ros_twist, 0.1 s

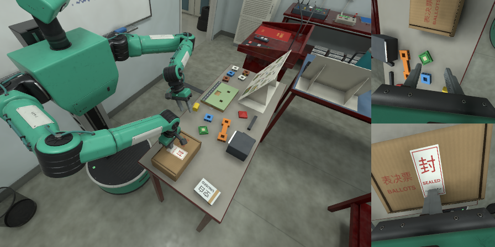R 556 58 83, 0 -1 -100, -1 -100 1, 0. L 518 249 171, 41 0 -91, -91 0 -41, 51. Base. Camera 847 -276 826, -33 53 -78, 83 56 3

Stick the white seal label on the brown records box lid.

right_twist: {linear: {x: 0.000, y: 0.000, z: 0.000}, angular: {x: 0.00, y: 0.00, z: 0.00}}
right_gripper: {position: 0.000}
left_twist: {linear: {x: 0.000, y: 0.000, z: 0.000}, angular: {x: 0.00, y: 0.00, z: 0.00}}
left_gripper: {position: 0.051}
cmd_vel: {linear: {x: 0.000, y: 0.000}, angular: {z: 0.00}}
